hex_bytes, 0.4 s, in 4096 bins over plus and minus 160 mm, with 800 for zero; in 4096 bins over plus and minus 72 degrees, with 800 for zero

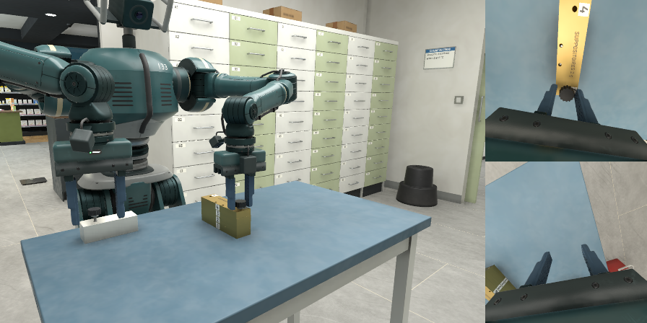R -238 191 523, 0 100 0, -87 0 -48, 58. L -5 239 729, 0 100 0, 86 0 51, 35. Base. Camera 320, 0 19 98, 100 0 0

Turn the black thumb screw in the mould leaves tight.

8008008008008008007977FB8077FD7FD8052F9AF6800800800
